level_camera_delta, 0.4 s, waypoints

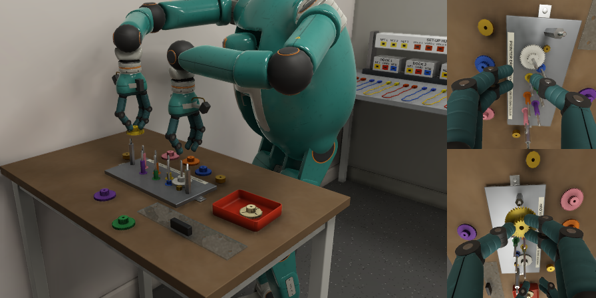R -248 369 1179, 1 100 1, 67 -1 74, 11, tips 0 -16 146, 12 11 147, -12 11 146. L -99 398 1077, 0 100 0, -67 0 -74, 22, tips 0 20 146, 12 -19 146, -12 -19 146. Base. Camera 506, 0 35 94, 100 0 0

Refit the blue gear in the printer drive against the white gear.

R500500500500500500489t500507498i500494498m500495498 L536539567500500500499t500499500i500500500m500500500 B500500500
